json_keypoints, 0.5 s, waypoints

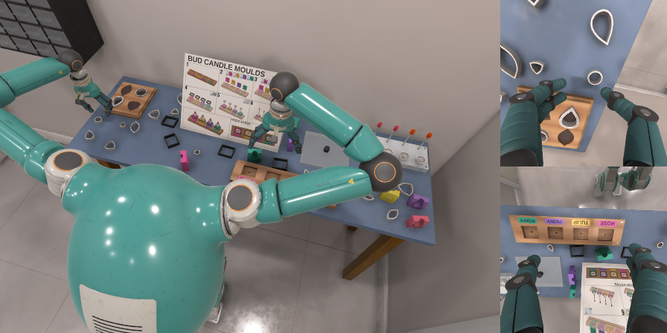R 332 -280 211, 0 0 -100, 0 100 0, 126, tips 0 -75 146, 12 74 147, -12 74 147. L 484 434 63, 2 1 -100, -9 100 1, 50, tips 0 34 146, 12 -33 147, -12 -33 147. Base. Camera -233 -288 929, 55 8 -83, 18 -98 3
{"right": {"points": [332.2, -279.7, 331.1, 332.4, -352.6, 211.0, 332.4, -206.5, 211.2], "thumb": [0.0, -74.9, 145.6], "index": [11.5, 73.6, 146.7], "middle": [-11.5, 73.6, 146.7]}, "left": {"points": [481.0, 433.1, 183.0, 480.5, 469.1, 63.2, 487.1, 398.9, 62.8], "thumb": [0.0, 34.1, 145.5], "index": [11.5, -33.3, 147.1], "middle": [-11.5, -33.4, 146.7]}, "base": [0.0, 0.0, 0.000]}

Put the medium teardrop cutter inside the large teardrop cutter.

{"right": {"points": [332.1, -279.5, 330.9, 332.2, -352.5, 210.9, 332.3, -206.4, 210.9]}, "left": {"points": [386.4, 449.8, 171.1, 378.4, 484.7, 51.2, 397.1, 416.2, 51.0], "thumb": [0.0, 34.4, 145.5], "index": [11.5, -34.4, 147.1], "middle": [-11.5, -33.8, 146.8]}, "base": [-0.1, -0.2, 0.000]}
